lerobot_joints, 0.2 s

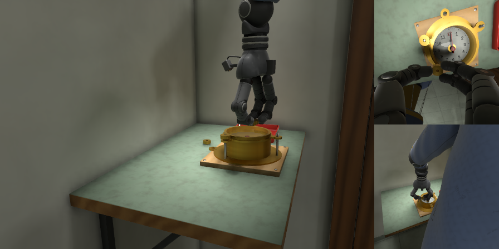R joints 150 7 -141 119 -30 37 -104, 625 4 115, 0 0 -100, 48 -88 0, 14, tips 0 -20 158, 15 17 160, -15 16 160. Torso joints 450. Base. Camera 41 374 279, 92 -31 -23, -33 -94 -3
{"j1.pos": 150.2, "j2.pos": 6.7, "j3.pos": -140.6, "j4.pos": 118.6, "j5.pos": -29.6, "j6.pos": 37.0, "j7.pos": -104.4, "grip.pos": 9, "thumb_x.pos": 0.0, "thumb_y.pos": -20.0, "thumb_z.pos": 158.2, "index_x.pos": 15.2, "index_y.pos": 17.2, "index_z.pos": 159.9, "middle_x.pos": -15.2, "middle_y.pos": 16.2, "middle_z.pos": 159.7, "t1.pos": 450.0, "forward.pos": 0.0, "left.pos": 0.0, "turn_left.pos": 0.0}

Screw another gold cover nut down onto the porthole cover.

{"j1.pos": 152.5, "j2.pos": 8.4, "j3.pos": -144.7, "j4.pos": 120.4, "j5.pos": -28.1, "j6.pos": 37.1, "j7.pos": -127.2, "grip.pos": 0, "thumb_x.pos": 0.0, "thumb_y.pos": -14.8, "thumb_z.pos": 155.3, "index_x.pos": 15.2, "index_y.pos": 12.9, "index_z.pos": 157.7, "middle_x.pos": -15.2, "middle_y.pos": 13.3, "middle_z.pos": 157.8, "t1.pos": 449.6, "forward.pos": 0.0, "left.pos": -0.1, "turn_left.pos": 0.0}
